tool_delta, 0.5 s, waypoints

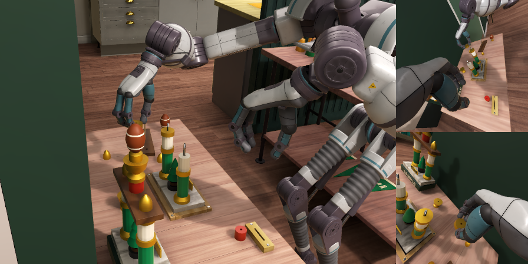R -152 516 1028, -2 100 -2, -69 -3 -73, 30, tips 21 30 153, 34 80 155, 9 80 155. L 158 403 713, 0 100 0, 86 0 -51, 39, tips 22 -28 153, 33 -87 154, 9 -88 154. Base. Camera 698, 3 47 88, 100 -6 0

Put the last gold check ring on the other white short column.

R677513413501501488485t502516497i499493498m499493498 L500500500500500500499t500500500i500500500m500500500 B500500500
